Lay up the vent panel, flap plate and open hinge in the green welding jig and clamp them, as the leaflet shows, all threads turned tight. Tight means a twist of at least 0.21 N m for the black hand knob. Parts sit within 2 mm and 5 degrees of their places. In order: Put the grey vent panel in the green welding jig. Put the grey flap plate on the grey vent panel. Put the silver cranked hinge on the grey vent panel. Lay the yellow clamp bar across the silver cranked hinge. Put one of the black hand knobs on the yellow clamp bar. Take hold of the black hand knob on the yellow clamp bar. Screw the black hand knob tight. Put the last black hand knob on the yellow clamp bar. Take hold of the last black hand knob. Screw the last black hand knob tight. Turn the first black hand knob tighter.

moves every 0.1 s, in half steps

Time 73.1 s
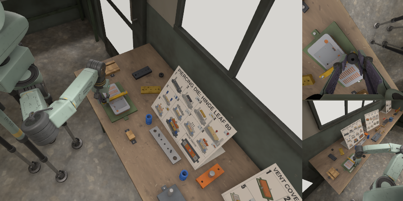C555 R440748426499600500401499511030e406676343

R501498501499502499500
hold
R501498501501500499500
R501498501501500499500
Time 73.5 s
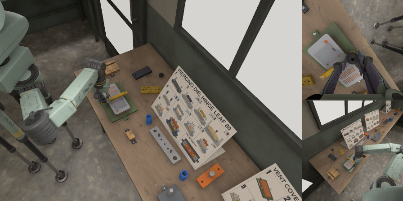C555 R440748426499600500401499512030e406676343

R501498501501500499512
hold
hold
hold
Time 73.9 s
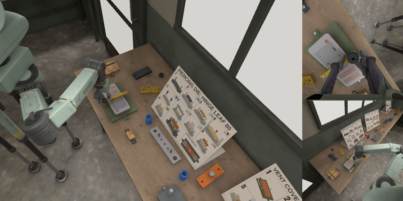C555 R441748426500600500401500512042e405676343

hold
hold
hold
R500482500500500500504
R504464504500498500500
